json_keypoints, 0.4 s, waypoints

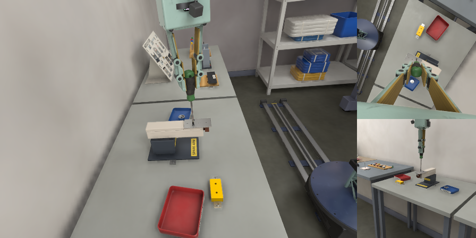R 909 141 304, 0 0 -100, 95 32 0, 30. Camera 882 706 570, 11 -80 -58, -99 -6 -11
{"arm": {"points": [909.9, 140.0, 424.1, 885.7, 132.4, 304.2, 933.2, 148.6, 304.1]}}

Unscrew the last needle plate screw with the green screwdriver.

{"arm": {"points": [911.3, 140.9, 422.1, 899.5, 123.7, 302.2, 922.2, 158.6, 302.1]}}
